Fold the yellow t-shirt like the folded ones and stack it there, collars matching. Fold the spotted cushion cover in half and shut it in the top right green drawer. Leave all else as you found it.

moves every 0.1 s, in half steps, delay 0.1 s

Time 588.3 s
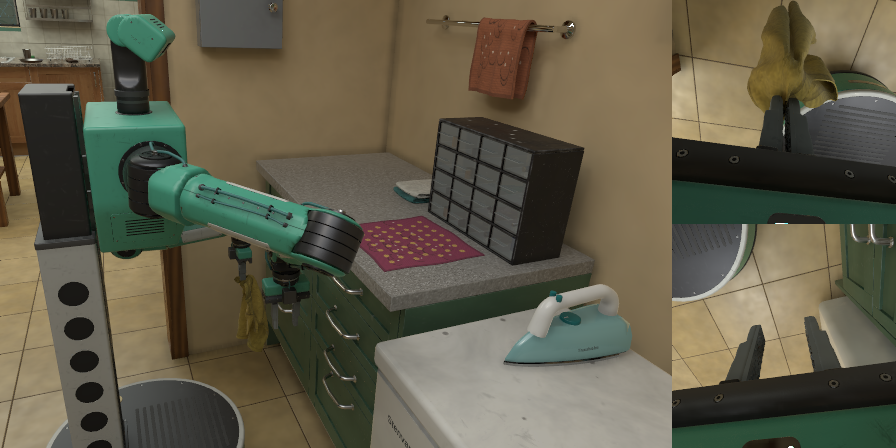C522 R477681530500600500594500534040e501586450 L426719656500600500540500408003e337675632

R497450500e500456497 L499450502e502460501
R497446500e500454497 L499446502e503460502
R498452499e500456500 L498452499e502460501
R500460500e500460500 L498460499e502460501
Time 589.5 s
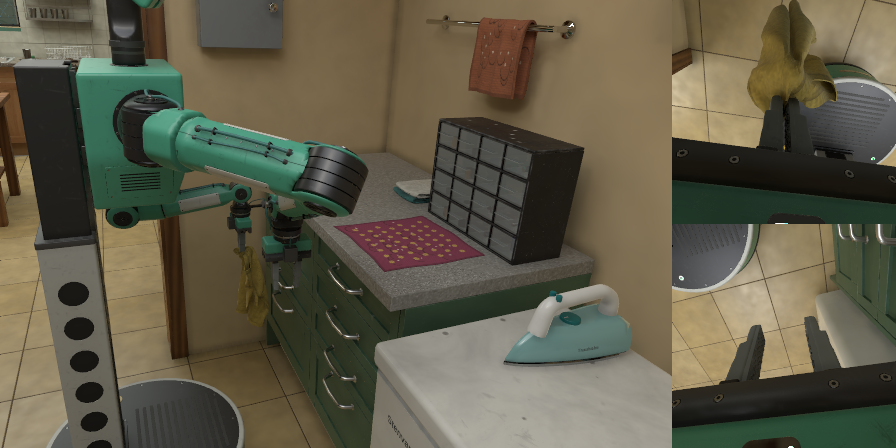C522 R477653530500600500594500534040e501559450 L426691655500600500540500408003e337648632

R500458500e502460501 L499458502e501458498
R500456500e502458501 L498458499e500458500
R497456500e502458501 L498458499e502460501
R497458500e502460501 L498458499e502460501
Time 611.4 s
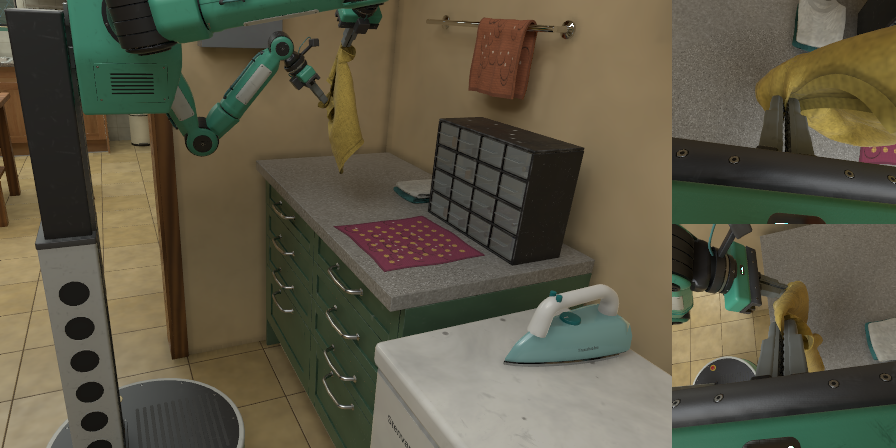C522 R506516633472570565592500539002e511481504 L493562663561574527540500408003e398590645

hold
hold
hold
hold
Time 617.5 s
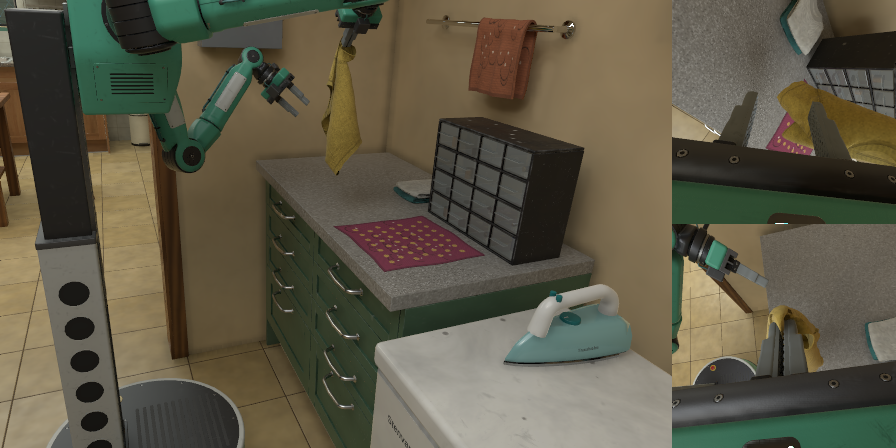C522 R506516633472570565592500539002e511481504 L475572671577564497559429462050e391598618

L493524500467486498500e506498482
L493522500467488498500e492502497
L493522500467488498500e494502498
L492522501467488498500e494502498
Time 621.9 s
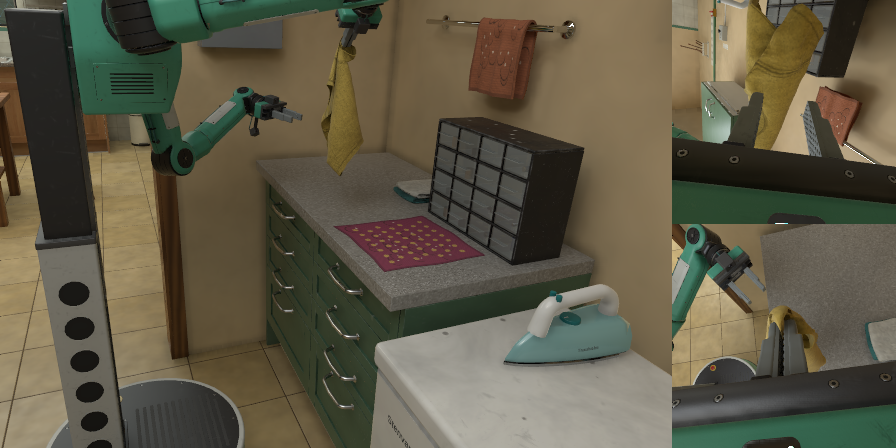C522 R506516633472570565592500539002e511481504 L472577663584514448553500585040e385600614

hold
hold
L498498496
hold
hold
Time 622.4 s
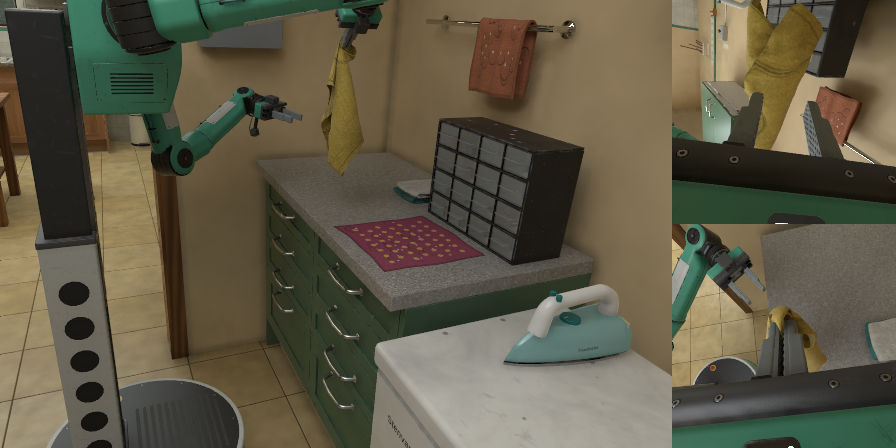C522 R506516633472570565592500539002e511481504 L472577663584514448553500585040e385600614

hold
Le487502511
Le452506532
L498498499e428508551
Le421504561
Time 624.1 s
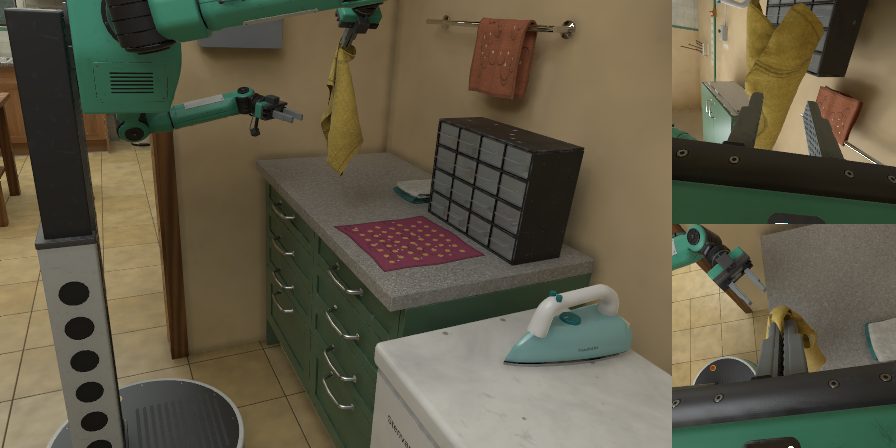C522 R506516633472570565592500539002e511481504 L472577663584514448553499585040e338584663

Le485444565
Le490444562
Le495444558
L499500492500496500500e495458538
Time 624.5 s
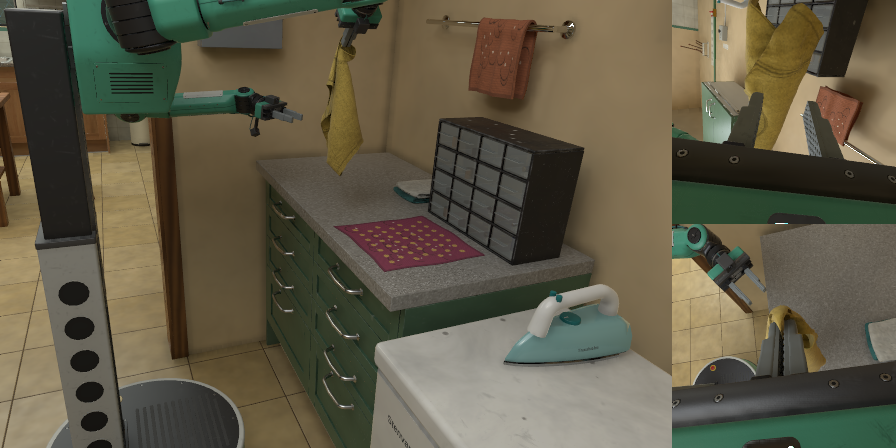C522 R506516633472571565592500539002e511481504 L472577663584514448553499585040e333572677

L498506486500488500500e489480512
L498514476500480500500
L498522469500472500500
L500526466500466500500
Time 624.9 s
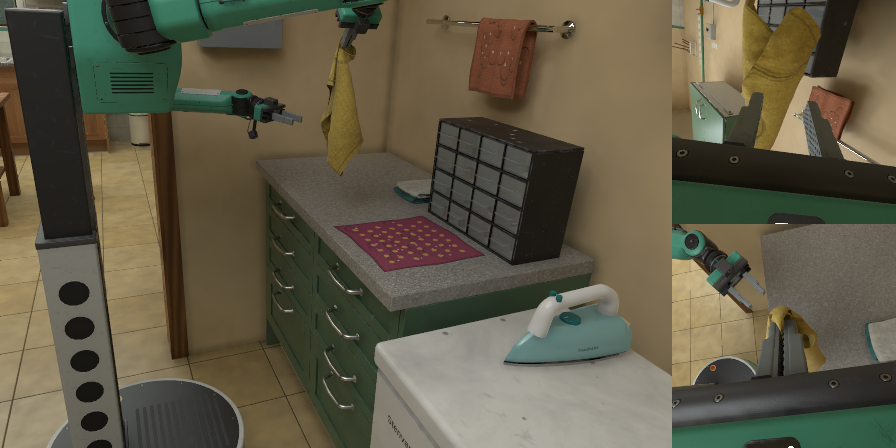C522 R506516633472571565592500539002e511481504 L472579661588514455545500589040e330566681

L504524464500466500500
L507520463500468497500e536440566
L507522470500466497500e552450560
L506526475500464500500e550490527
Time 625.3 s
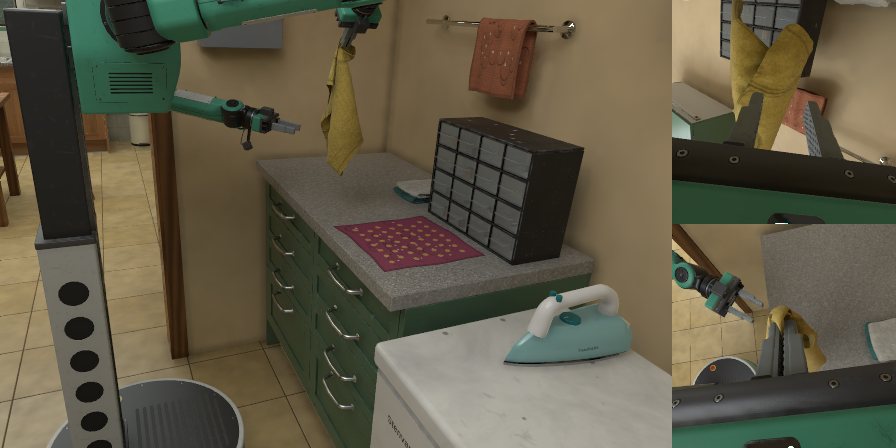C522 R506516633473570565592500539002e511481504 L473585653597513478523500597040e331559688

L507528470500464503500e540534489
L508526466500464503500e535560466
L510524465500466500500e534572450
L514522468500466500500
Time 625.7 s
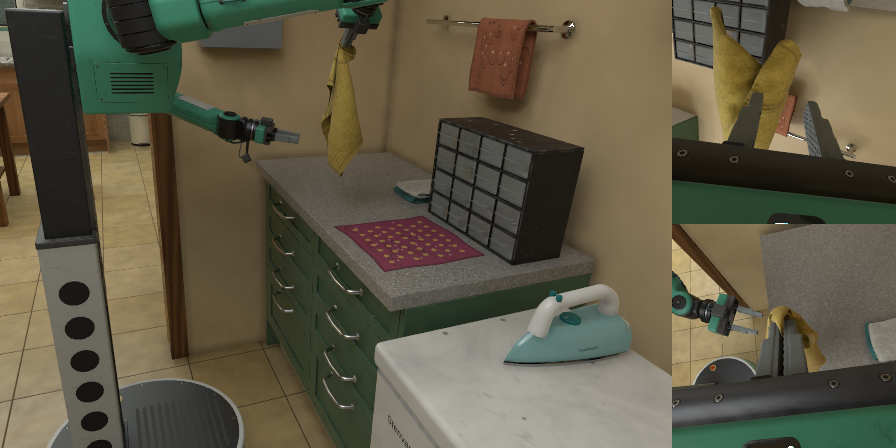C522 R506516633472571565592500539002e511481504 L475591648599514504496500600040e339563688

L520522470500466500500
L524522473501466498500e534588409
L526522474501466498500e539584399
L526520474501464498500e548572404
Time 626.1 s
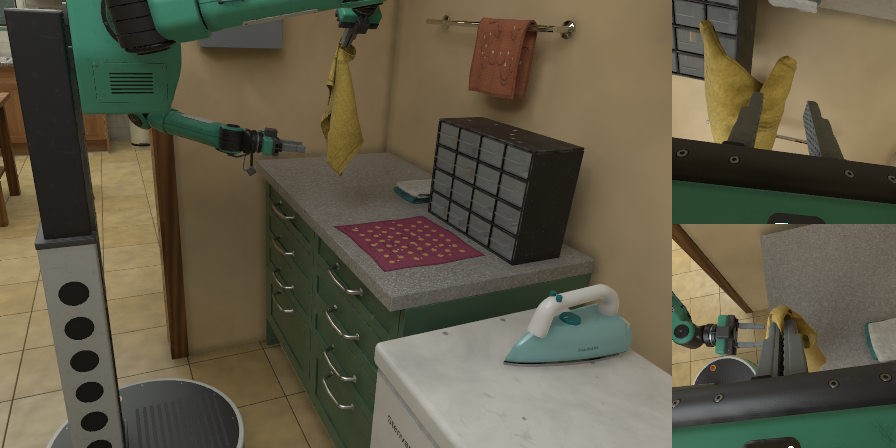C522 R506516633472571565592500539002e511481504 L479596641595513529471500596040e346581672

L530516475502464497500
L529516477501470496500
L525512483500478497500
L514506491500486500500
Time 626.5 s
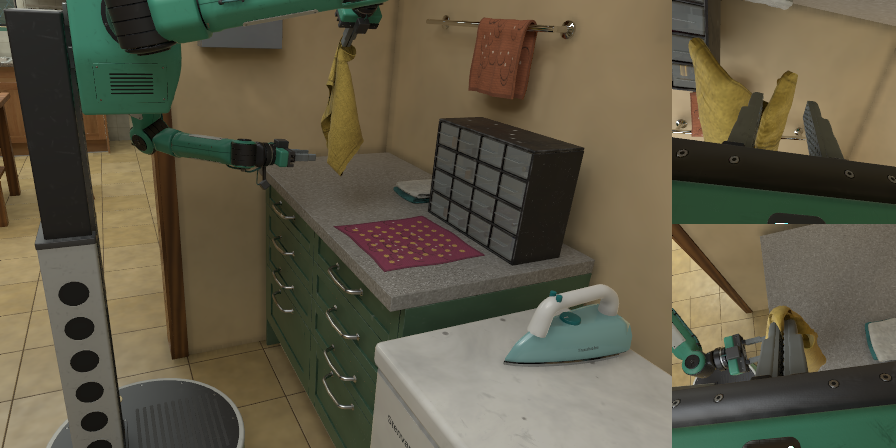C522 R506516633472570565592500539002e511481504 L486600636585511552448500585040e357594652

hold
L498498499500498500500
hold
hold
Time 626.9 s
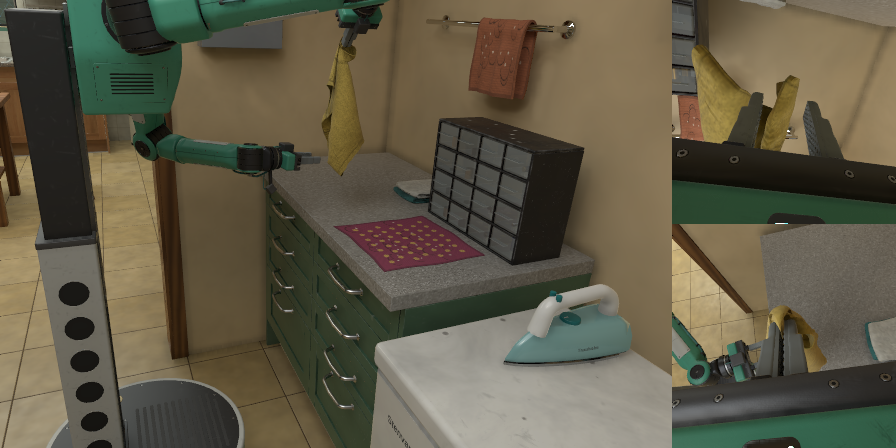C522 R506516633472570565592500539002e511481504 L488601635581511558442500582040e360596646

hold
hold
hold
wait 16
L509500509501494498500
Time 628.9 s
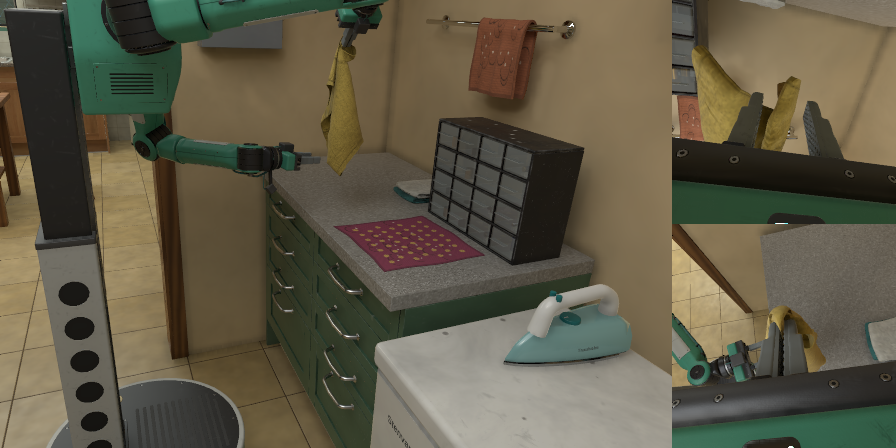C522 R506516633472570565592500539002e511481504 L488601635581511558442500582040e360596646

L520500517502488497500
L527500520502484497500
L529500518502484497500
L526500519501486498500e543502482
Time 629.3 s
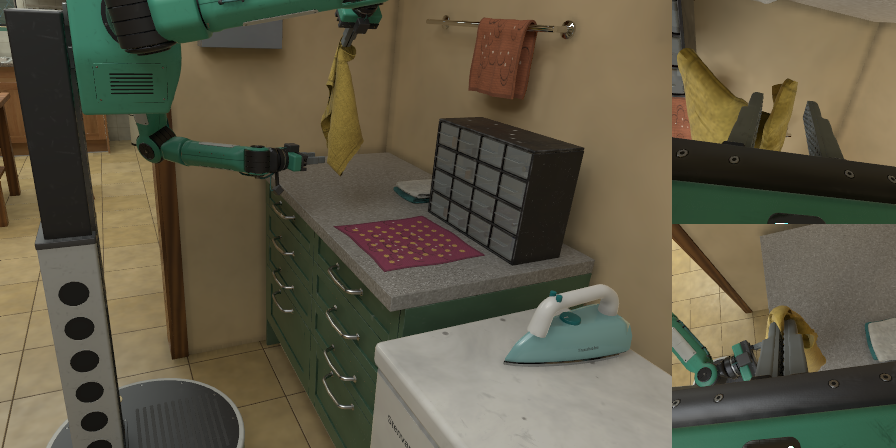C522 R506516633472570565592500539002e511481504 L492601638577508564436500577040e365598643

L524498518501486498500e541500488
L522498521
L522498524
L520500524
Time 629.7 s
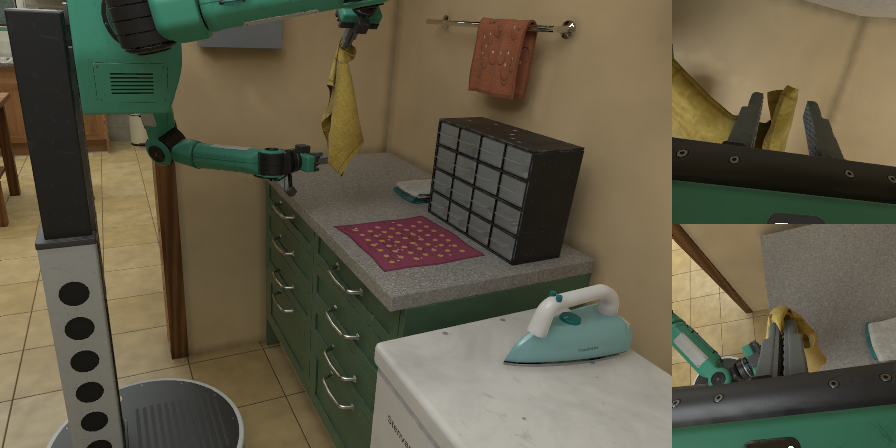C522 R506516633472570565592500539002e511481504 L498601643570507571429500571040e373598640

L520500524
L520500524
L519500521
L511498513
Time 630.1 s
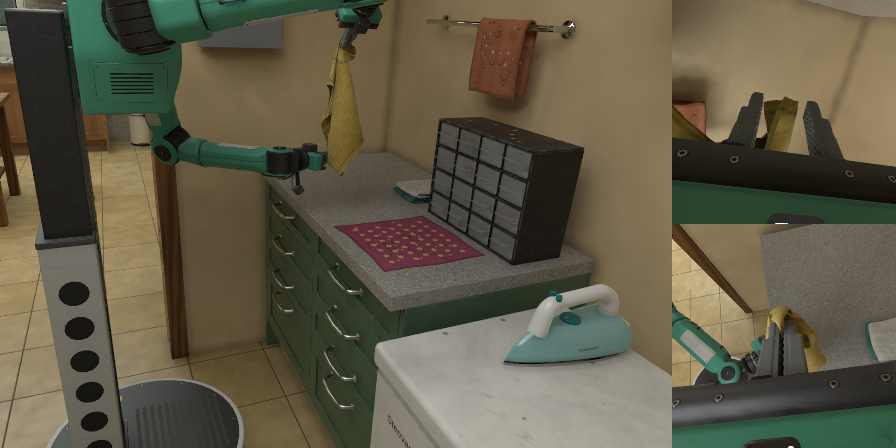C522 R506516633472570565592500539002e511481504 L503602648571507571429500571040e376597642

hold
hold
L498498499501500498489
L498498499
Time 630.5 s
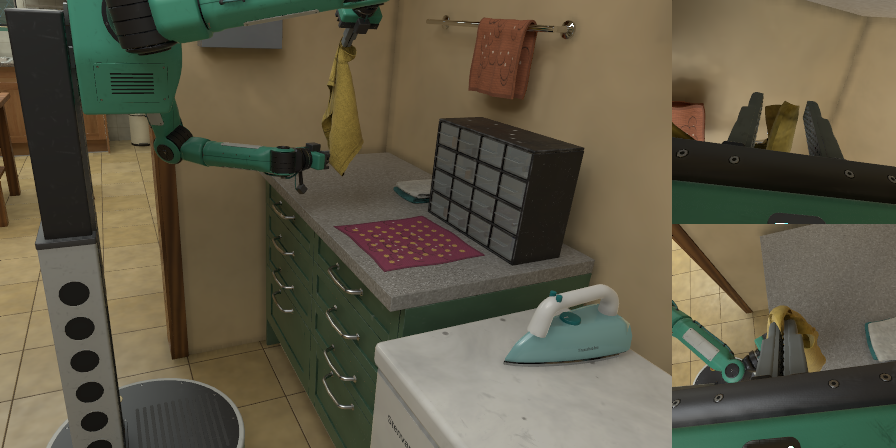C522 R506516633472570565592500539002e511481504 L505602650571507570429500571040e377597642

hold
hold
L497500500500500500490
hold
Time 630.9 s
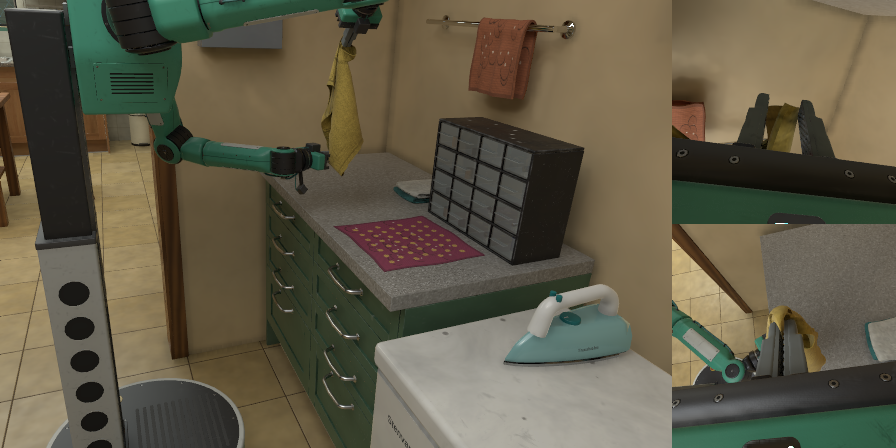C522 R506516633472570565592500539002e511481504 L505602650571506571429500571029e378597642

L498498499500500500490
hold
hold
hold
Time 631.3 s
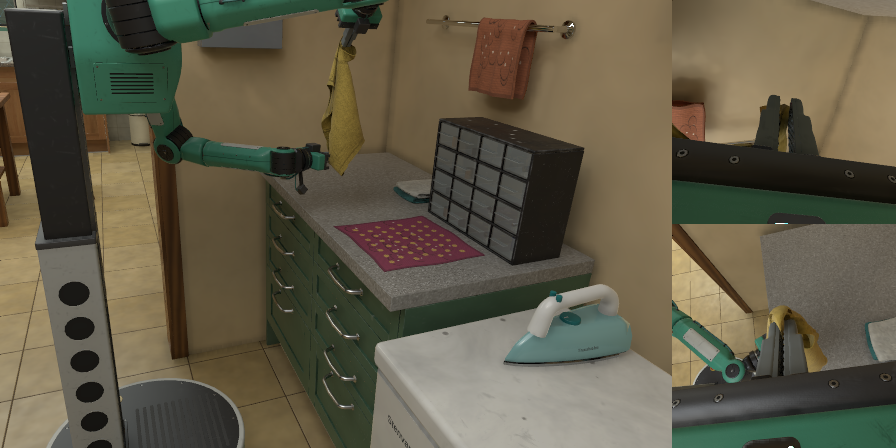C522 R506516633472570565592500539002e511481504 L505602650571506570429500571009e378597642

L496498499500500500495
L496498499500500500495
hold
hold
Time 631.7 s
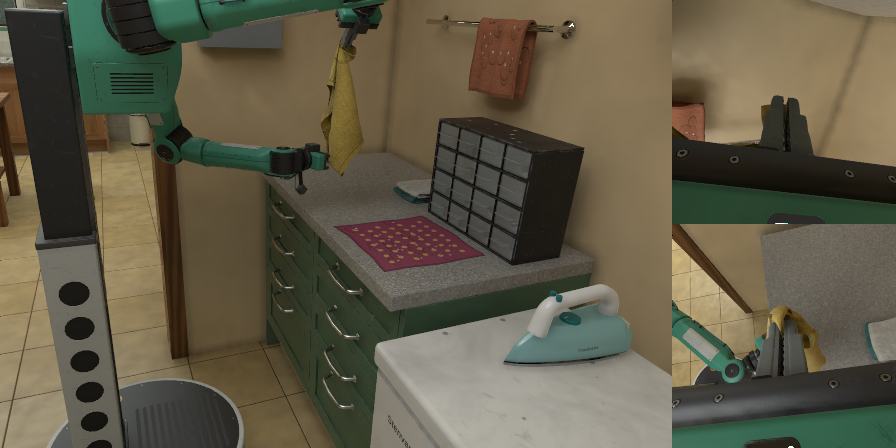C522 R506516633472570565592500539002e511481504 L504602650571507570429500571002e377597642

hold
hold
hold
hold
hold
hold
hold
L498498499
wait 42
R498502489500498500500 L497498500500506500500
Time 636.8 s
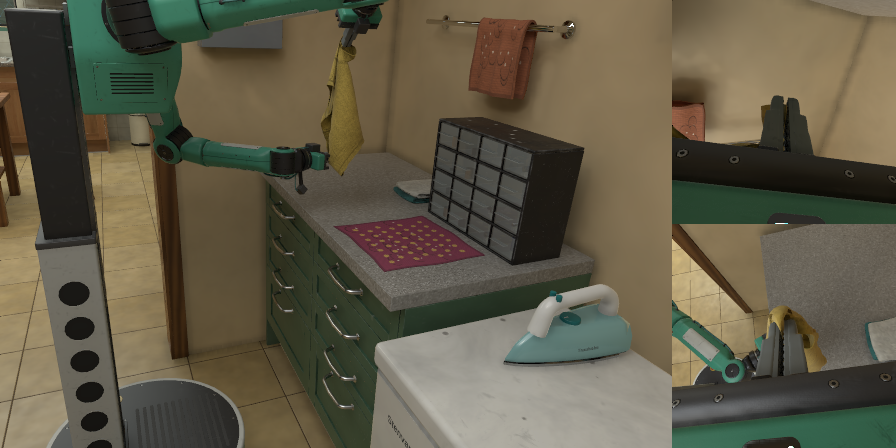C522 R506516633472570565592500539002e511481504 L504602650571506571429500571002e377597642

R501508478498498499500 L493498502499514502500e485490534
R502518467 L489496505499524502500
R498526459496500499500 L486496505498532499500
R495532456 L484496505498536499500
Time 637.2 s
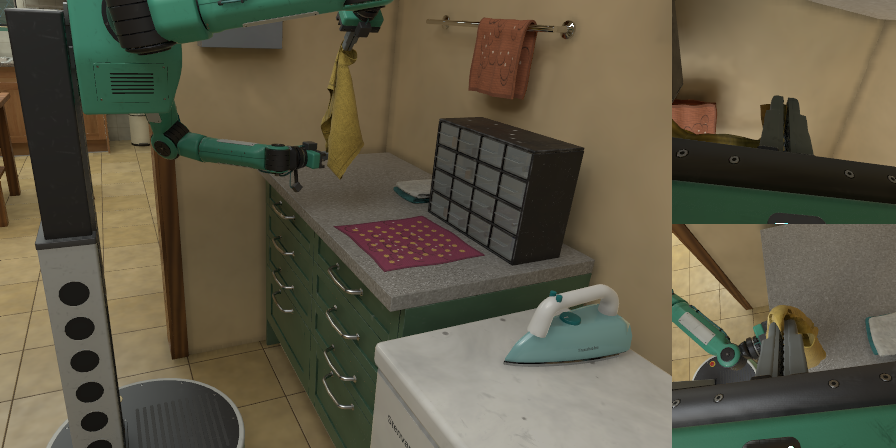C522 R507519628472571564592500540002e511482501 L503602651579508561439500579002e373595648

R495532459497500498500 L485496507500536500500
R495534459497500498500 L485496507502536501500
R495534459497500498500 L485498507499536502500e467456572
R492534460497500498500 L484496505499536502500
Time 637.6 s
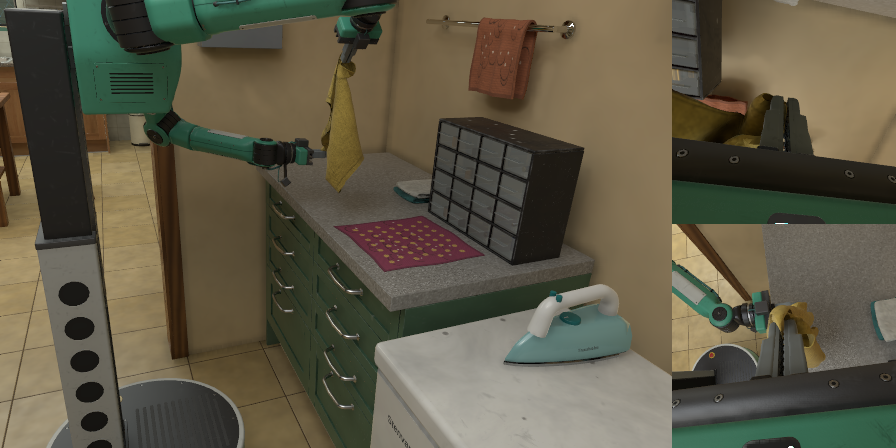C522 R506527619473573563592500540002e511484493 L500602652592508537463500593002e363588663

R488536462497502498500 L482496507500536503500
R487536463497502498500 L481496506500536503500
R487536463496502495500e497502473 L480494507500536503500
R486538465496502495500e496498478 L478494506500536503500
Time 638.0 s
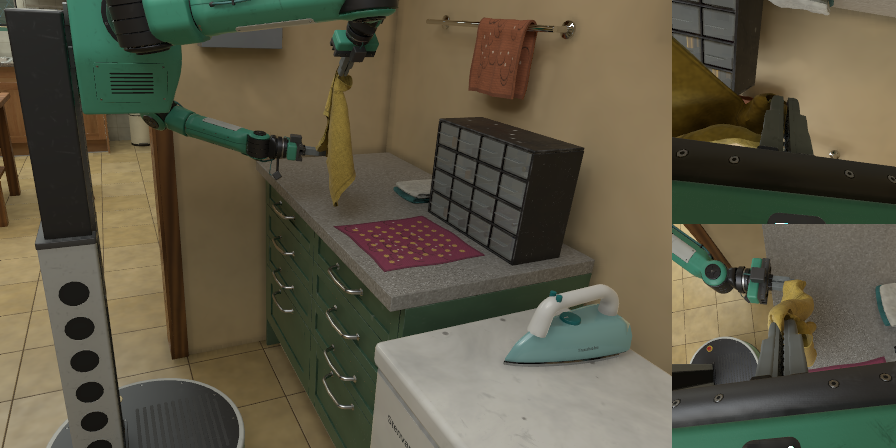C522 R505535611476575561592499539002e511486485 L497601654599510511488500599002e356579676

R488538466496504495500 L477494508500536503500
R488538466 L478496506499536504500
R488538466496502495500 L477496508501536506500
R486540468498502493500 L470498510503536510500
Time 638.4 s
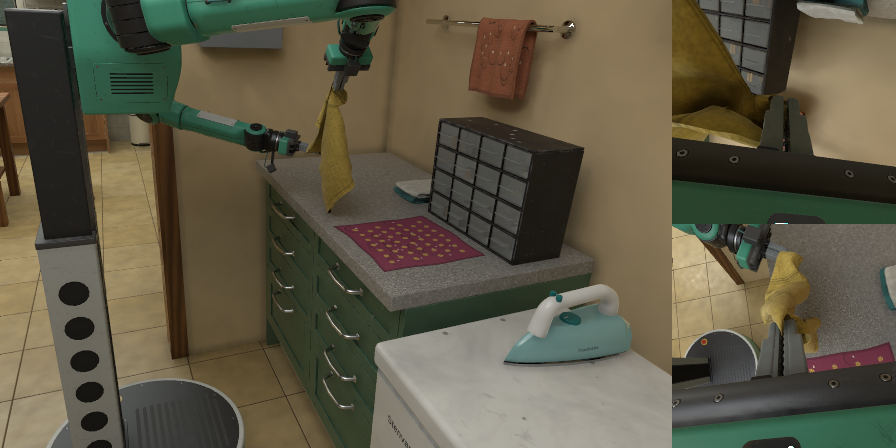C522 R502544604479577560593497537002e510486480 L492601656598513485516500599002e349574680

R485540469498502493500 L465498511505534511500
R486542472496502495500 L469492512507532510500
R487544473496504495500 L469494512508532513500
R488544476496504495500e499498494 L469492512511530515500
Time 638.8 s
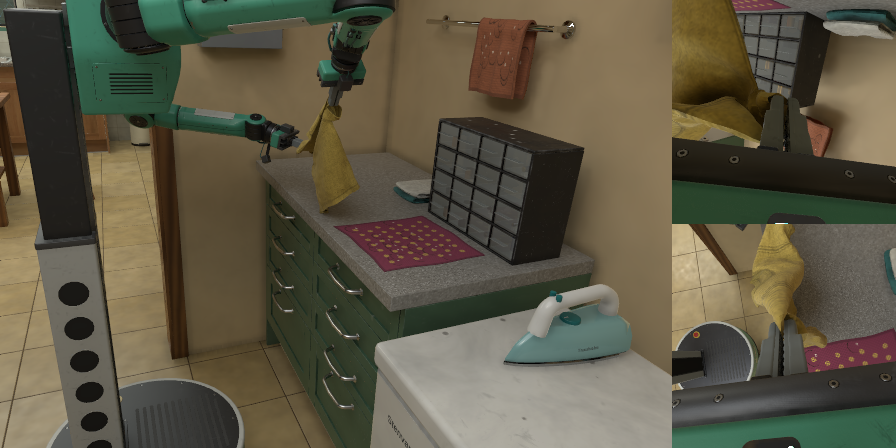C522 R499553598484580558593493535002e510487476 L485600659590522462539499592002e343578675

R487542473495502494500 L466492512515530516500
R486542472495502494500 L465492511518528516500
R484544474496502495500 L463492510518526516500
R486544475498504493500 L465492507520524517500
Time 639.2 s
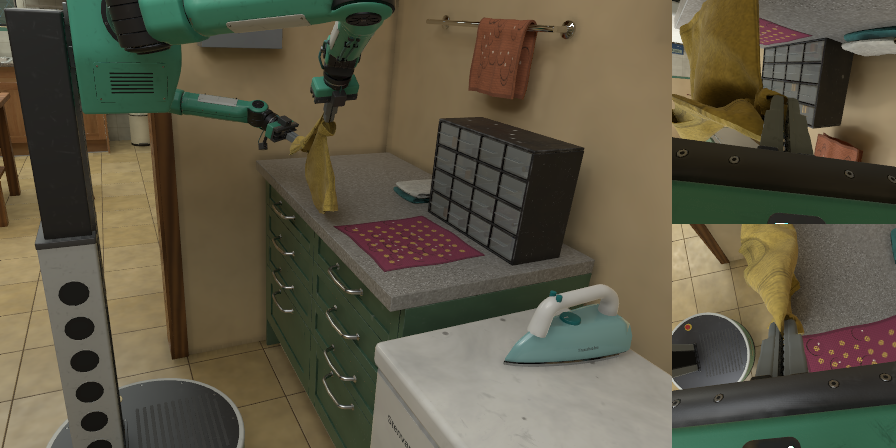C522 R497563593488582556594490534002e509487475 L478599662576537447558495581002e344567686

R488546476496504492500 L467494508523522516500
R488546479495502494500e503506510 L467496508524522515500
R485546479495502494500 L466498505525524513500
R487546481496504492500 L468500504526522512500
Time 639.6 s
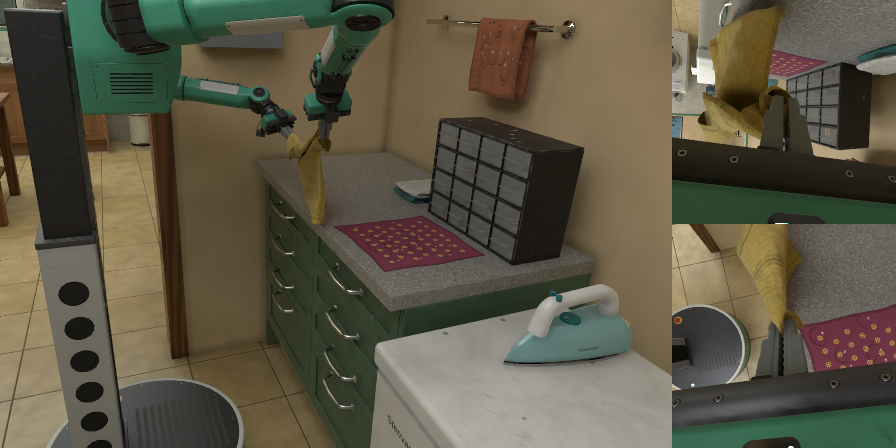C522 R495574589493584553594487532002e510489475 L471599665562555443572490568002e344557694

R486546482496504492500 L468498504526520512500
R487548481496502492500 L467500501527520510500
R489548482496502492500e505530511 L469502502529520508500
R487546483495502494500 L470504500530518507500
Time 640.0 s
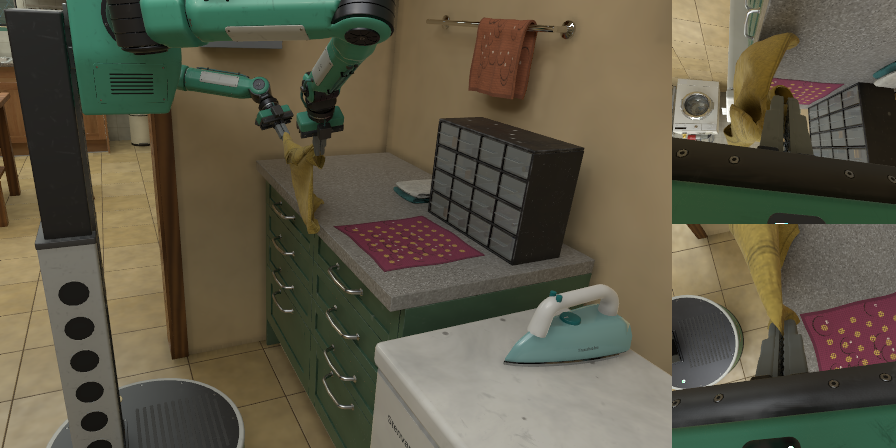C522 R492584585500586550594483530002e511494476 L464599666548570448583483554002e345549699

R486546485495502494500 L470504500531514508500
R487550483496502492500 L468506499534510508500
R489548485496504492500 L468508499534506508500
R488548486496504492500e501540516 L467514498534500508500
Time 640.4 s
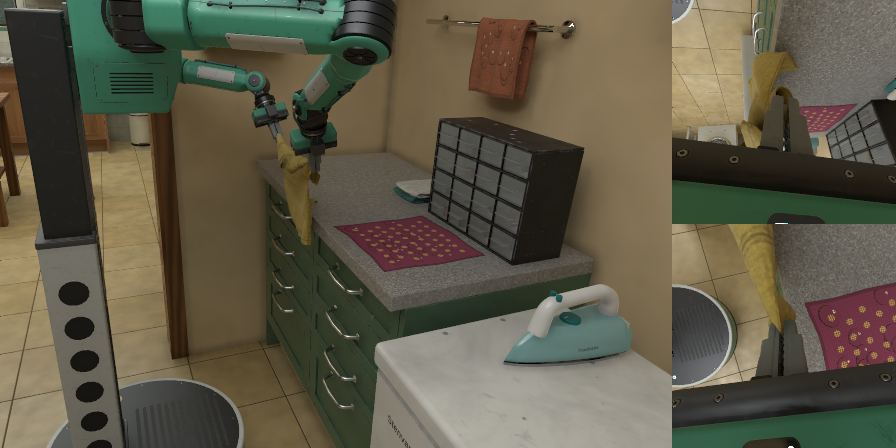C522 R490595583505588547593479530002e511502478 L458601667539584462588477540002e345543701

R489546487496502492500 L467516501531494508500
R491538491496502492500 L473520500525492506500
R494528495 L481520499519494504500
R497514498500500497500 L490512497510498503500
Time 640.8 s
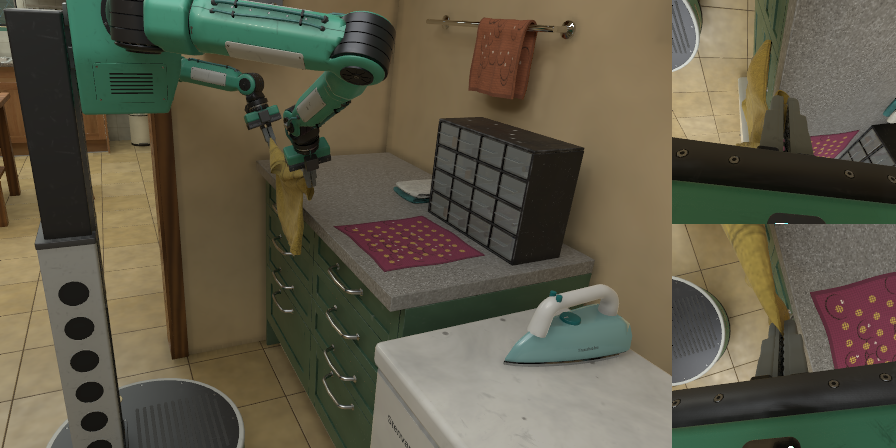C522 R488605581510589544593475529002e511511480 L452605667536592483588472538002e343541702

hold
hold
R498498496
hold
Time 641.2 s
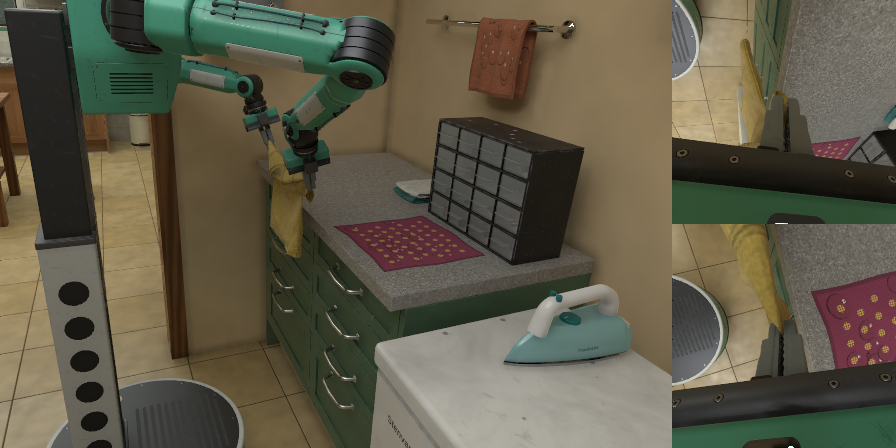C522 R488606581511589544592475529002e511513480 L451606667535592485588472538002e343542702

hold
hold
hold
hold
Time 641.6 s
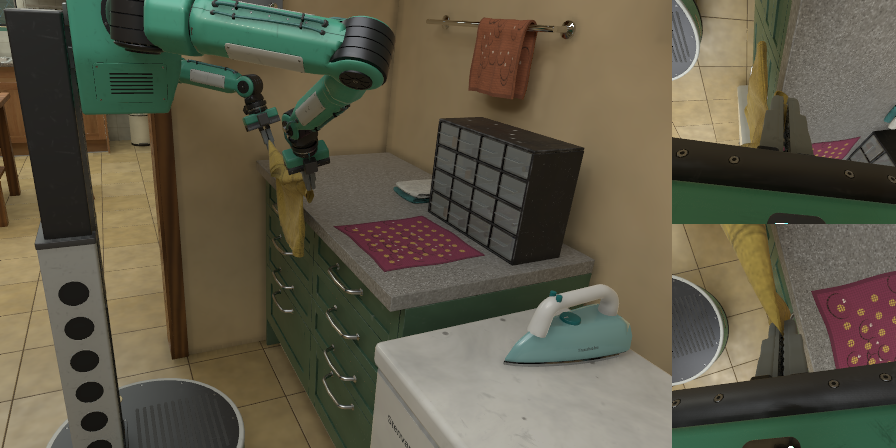C522 R488606581511589544592475529002e511513480 L451606667535592485588472538002e343542702

hold
hold
hold
hold
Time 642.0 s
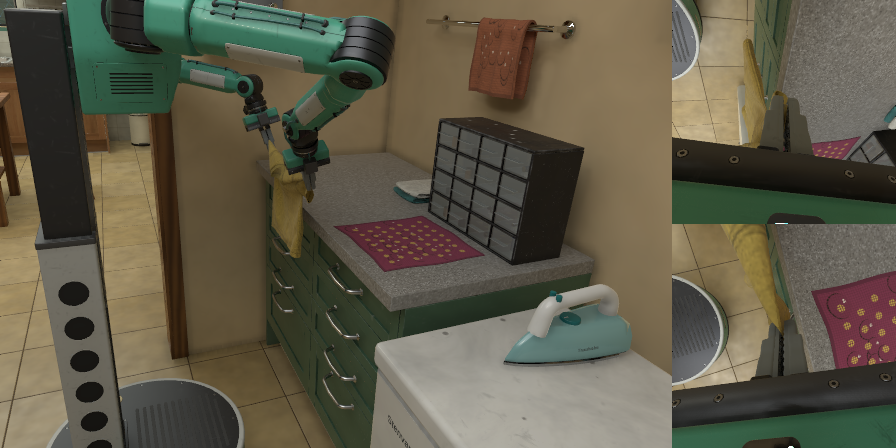C522 R488606581511589544592475529002e511513480 L451606667535592485588472538002e343542702

hold
hold
hold
hold
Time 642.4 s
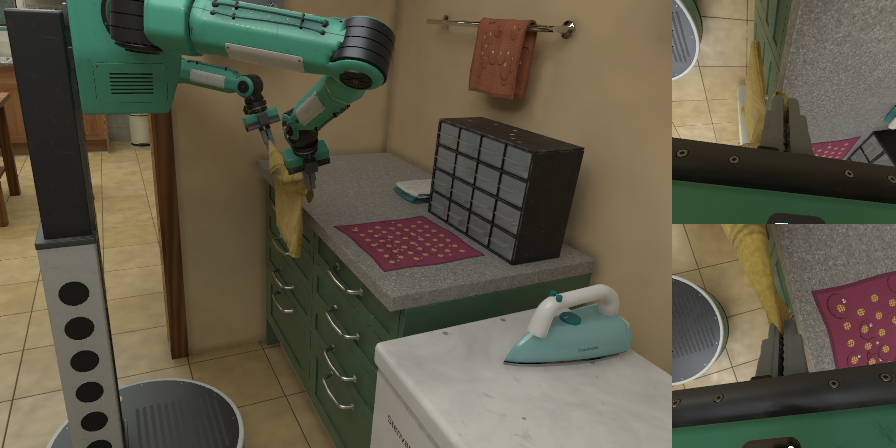C522 R488606581511589544592475529002e511513480 L451606667535592485588472538002e343542702

hold
hold
hold
hold
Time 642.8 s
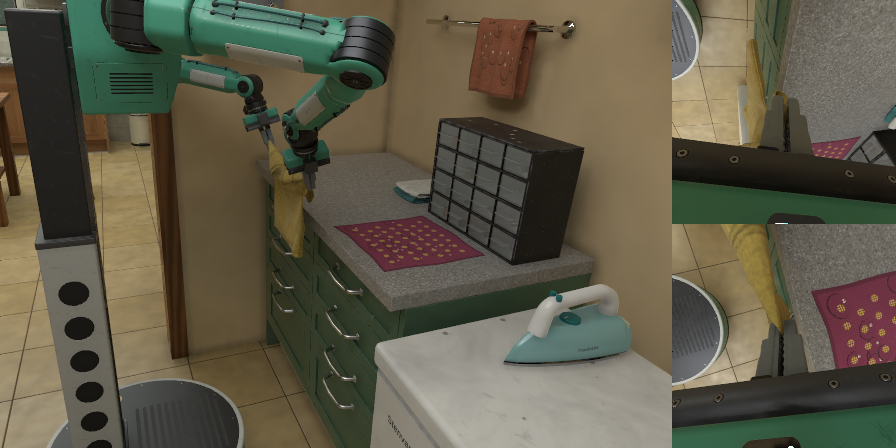C522 R488606581511589544592475529002e511513480 L451606667535592485588472538002e343542702

hold
hold
hold
hold
hold
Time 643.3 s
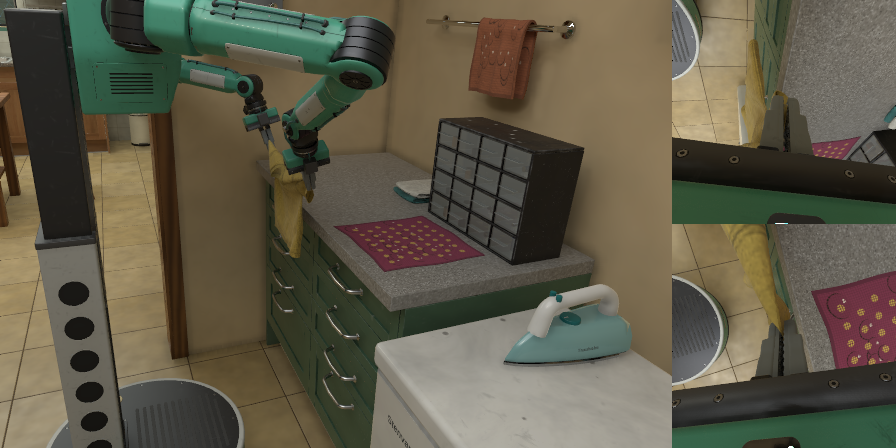C522 R488606581511589544592475529002e511513480 L451606667535592485588472538002e343542702

hold
hold
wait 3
Le498524489
Le492550474
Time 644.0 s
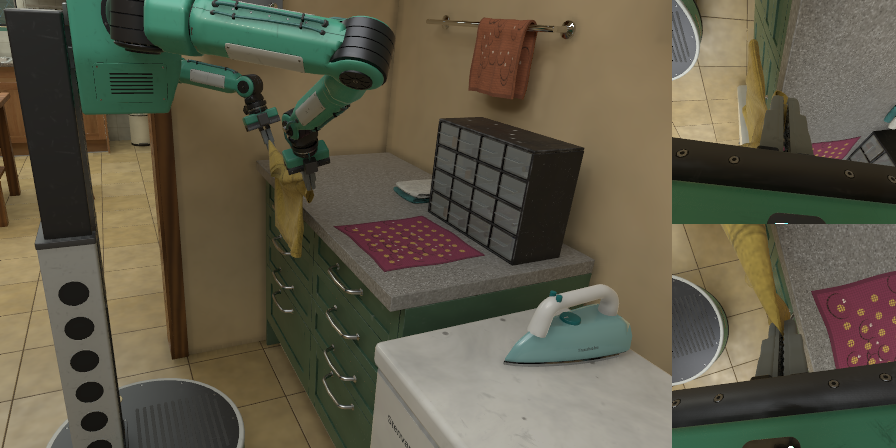C522 R488606581511589544592475529002e511513480 L451606667535592485588472538002e343542702

Le490564463
Le492570457
Le495574452
Le498578444
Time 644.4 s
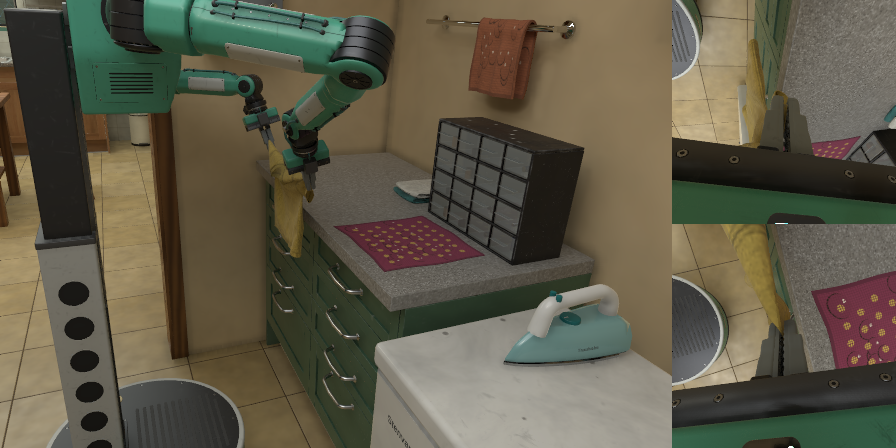C522 R488606581511589544592475529002e511512480 L451606667535592485588472538002e340554695

Le503578438
Le508578431
Le515576429
Le520574425
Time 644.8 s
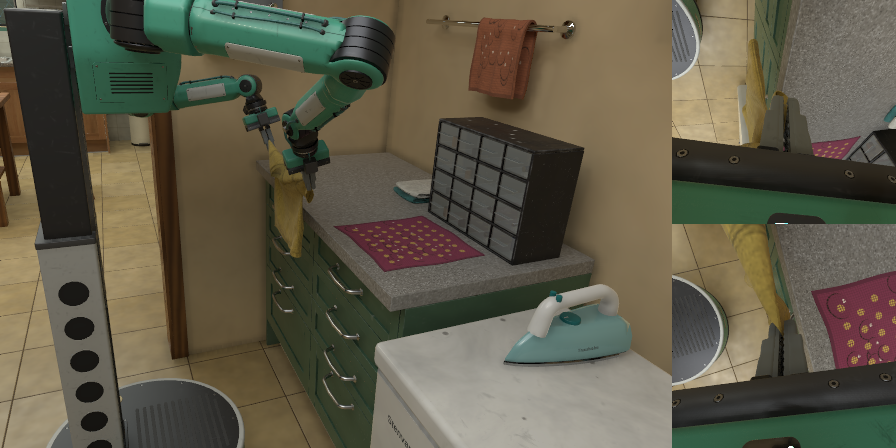C522 R488606581511589544592475529002e511512480 L451606667536592485588472538002e340570682

Le525570422
Le532566419
L497500498e536560417
L497500498e542554415
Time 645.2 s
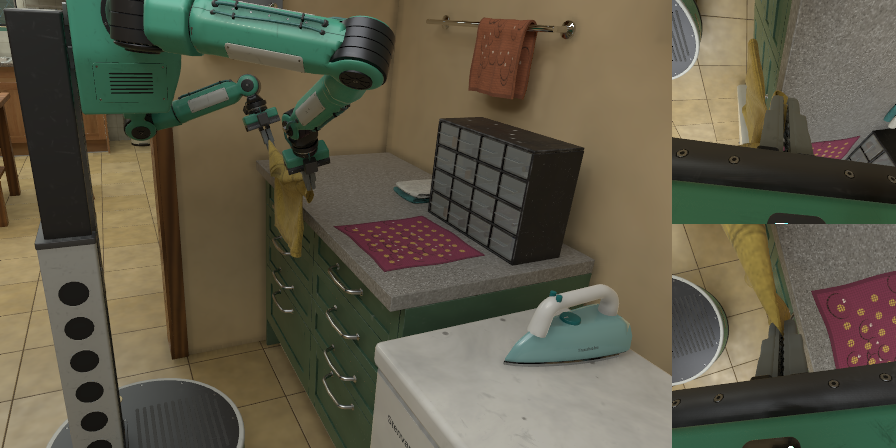C522 R488606581511589544592475529002e511512480 L451606667536592485588472538002e344585665

Le547548415
Le553542417
Le557534418
L498498499e559528419
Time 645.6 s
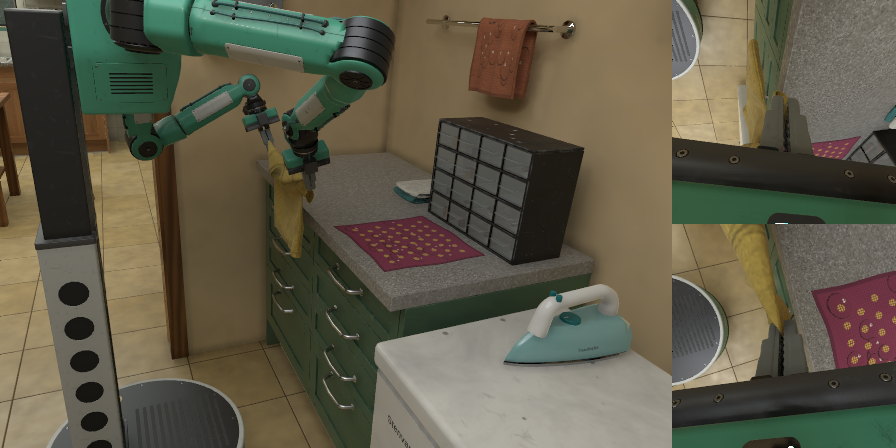C522 R488606581511589544592475529002e511513480 L451606667536592485588472538002e353596646

Le554520433
R498498499
hold
hold
